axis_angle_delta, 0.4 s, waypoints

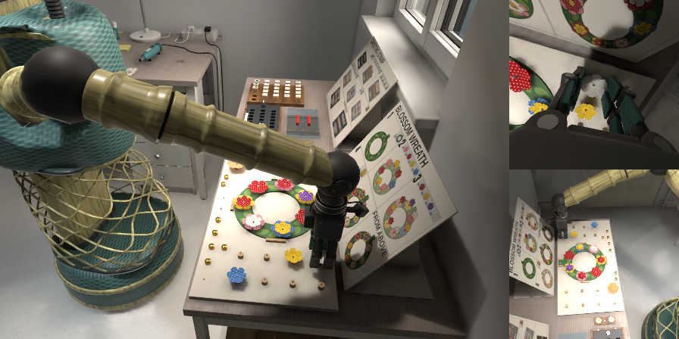R 892 -399 50, 0 0 -100, 12 -99 0, 40. Camera 856 -939 694, -17 77 -61, 98 22 0

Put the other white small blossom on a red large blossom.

position: -1.1 3.3 2.2; rotation: 0.02 0.00 -1.00 6.5; gripper: 3.8
